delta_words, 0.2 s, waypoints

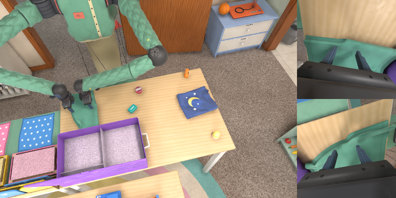R -594 1224 695, 1 100 0, -19 0 98, 59. L -466 1223 719, 1 100 0, 20 0 -98, 59. Base. Camera 2048, -5 85 52, 100 5 0

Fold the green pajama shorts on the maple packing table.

R left 1 down 16 away 1 L down 16 away 1 B500500500
